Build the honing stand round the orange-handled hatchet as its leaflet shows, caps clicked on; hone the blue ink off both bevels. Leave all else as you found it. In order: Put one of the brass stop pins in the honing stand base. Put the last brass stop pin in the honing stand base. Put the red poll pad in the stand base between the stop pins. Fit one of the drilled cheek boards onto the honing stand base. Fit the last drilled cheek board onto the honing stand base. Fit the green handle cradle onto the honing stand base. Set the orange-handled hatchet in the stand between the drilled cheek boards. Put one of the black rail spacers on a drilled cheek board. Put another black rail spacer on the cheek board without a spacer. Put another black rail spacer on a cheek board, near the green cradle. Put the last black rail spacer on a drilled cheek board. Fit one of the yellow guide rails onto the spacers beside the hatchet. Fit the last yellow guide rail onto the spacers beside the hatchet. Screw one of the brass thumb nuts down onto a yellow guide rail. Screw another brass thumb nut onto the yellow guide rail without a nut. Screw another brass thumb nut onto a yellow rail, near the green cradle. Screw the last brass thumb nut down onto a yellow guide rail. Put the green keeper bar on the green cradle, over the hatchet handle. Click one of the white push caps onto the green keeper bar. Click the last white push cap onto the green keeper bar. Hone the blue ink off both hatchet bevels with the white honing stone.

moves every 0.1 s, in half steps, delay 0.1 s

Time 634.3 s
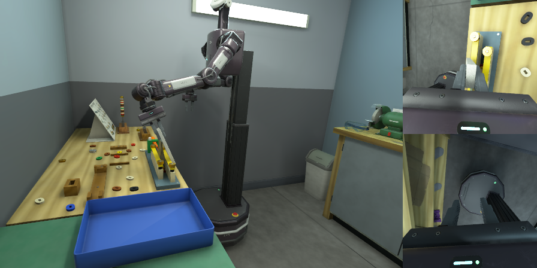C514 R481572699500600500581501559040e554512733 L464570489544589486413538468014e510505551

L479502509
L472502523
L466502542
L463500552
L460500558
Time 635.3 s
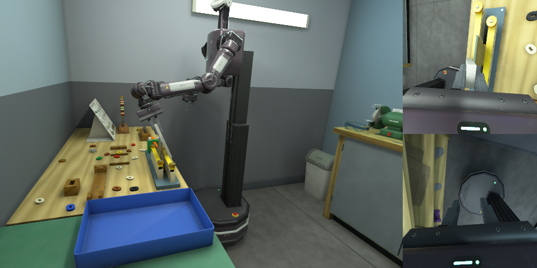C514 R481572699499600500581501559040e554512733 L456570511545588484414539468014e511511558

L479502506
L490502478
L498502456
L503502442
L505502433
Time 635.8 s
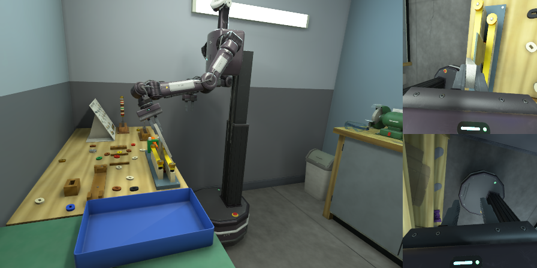C514 R481572699499600500581501559040e554512733 L458570507545588486413538468014e511510557

L505502433
L503502434
L502502439
L499502446
L497502458
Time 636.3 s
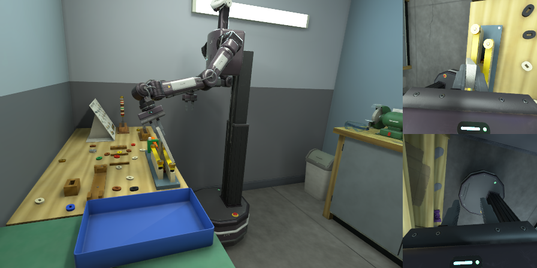C514 R481572699499600500581501559040e554512733 L463570492544589486413538468014e510506552

L485500487
L474500518
L468500541
L463502552
L460502558
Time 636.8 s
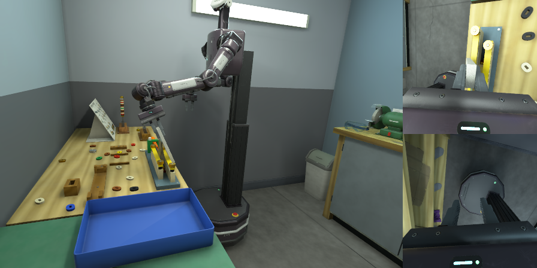C514 R481572698499600500581501559040e554512733 L461570496544588484413538468014e511508554

L459500560
L461502558
L462502554
L464502545
L467502535
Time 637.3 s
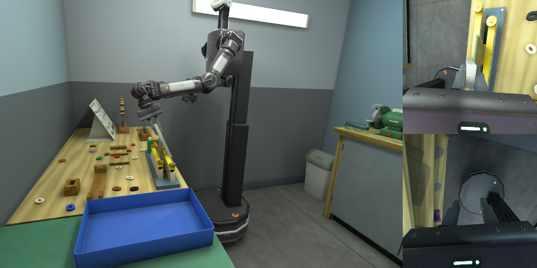C514 R481572699499600500581501559040e554512733 L456570511545588484414539468014e511511558

L478502507
L490502478
L498502456
L503502442
L505502433
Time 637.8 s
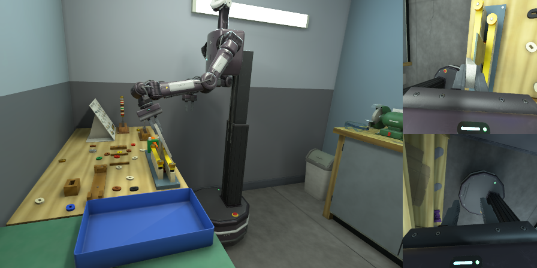C514 R481572699499600500581501559040e554512733 L458570507545588486413538468014e511510557

L505502433
L505502436
L502502439
L499502446
L497500455
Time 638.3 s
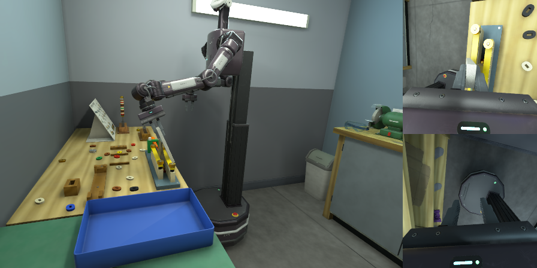C514 R481572699499600500581501559040e554512733 L463570492544589486413538468014e510506552

L491500471
hold
hold
L478502507
L471502525
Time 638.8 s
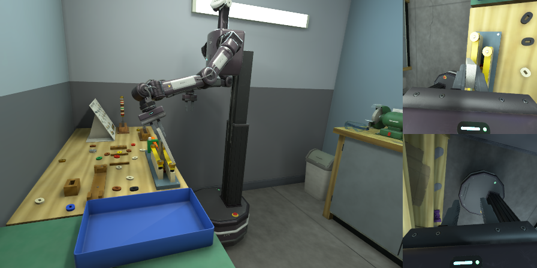C514 R481572698499600500581501559040e554512733 L464570490545588485413538468014e510505551

L466502542495500512500
L463502552
L460502558
L459502560
L458502559
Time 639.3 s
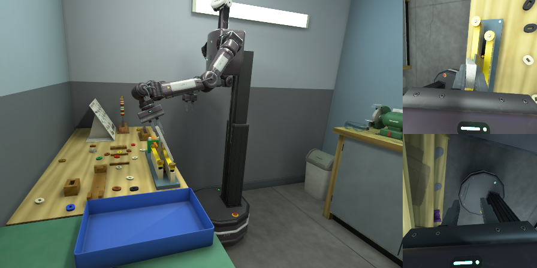C514 R481572699499600500581501559040e554512733 L459570503545588484413538468014e511509556

L462502554
L462502547
L467502535
L477500509
L487502484
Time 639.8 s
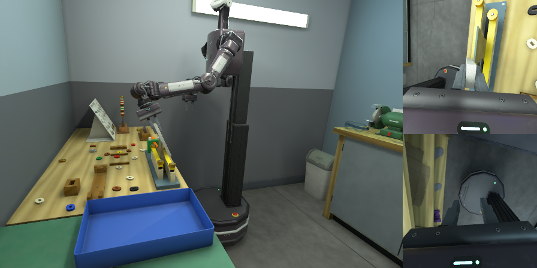C514 R481572699499600500581501559040e554512733 L455570513546588484414539468014e511511559

L494502464
L498502453
L499502446
L503502444
L509498455
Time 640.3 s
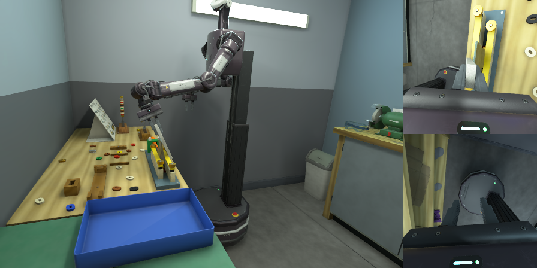C514 R481572699499600500581501559040e554512733 L459570502544589486413538468014e511509556

L517494467
L526488475494502510500
L533484483495500512500
L537478497494500513500
L535474509494500513500e556528514
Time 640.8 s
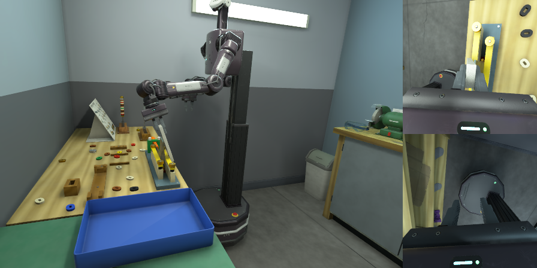C514 R480572698500600500581500559040e555511733 L466567497536591482410529468014e523514555

L526478512495500512500
L521482510497500510500
L510488506
hold
hold
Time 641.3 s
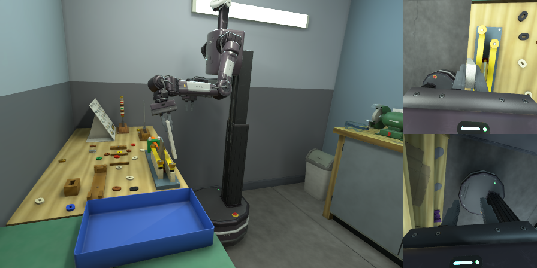C514 R480572698500600500581500559040e554511733 L470564498529593479408522467014e531518558

hold
L520484488499492504500
L538470474496482507500
L547462464495476509500
L549462458494476510500
